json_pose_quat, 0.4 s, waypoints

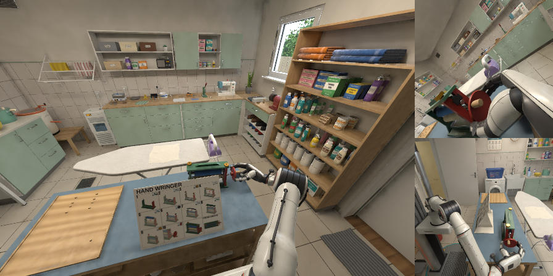R 677 -204 78, 10 98 -17, 99 -10 -1, 88, tips 22 13 177, 34 122 178, 9 122 178, -14 61 79, -31 59 72. Base. Camera 30 135 816, 83 -18 -53, -21 -98 0
{"arm": {"position": [0.677, -0.204, 0.078], "rotation": [0.433, -0.569, -0.512, -0.476], "gripper": 0.088, "thumb": [0.022, 0.013, 0.177], "index": [0.034, 0.122, 0.178], "middle": [0.009, 0.122, 0.178], "ring": [-0.014, 0.061, 0.079], "little": [-0.031, 0.059, 0.072]}, "base": [0.000, 0.000, 0.000]}

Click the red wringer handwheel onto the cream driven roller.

{"arm": {"position": [0.674, -0.197, 0.079], "rotation": [0.433, -0.563, -0.523, -0.471], "gripper": 0.073, "thumb": [0.024, 0.032, 0.176], "index": [0.034, 0.113, 0.178], "middle": [0.009, 0.113, 0.177], "ring": [-0.014, 0.060, 0.079], "little": [-0.031, 0.059, 0.073]}}
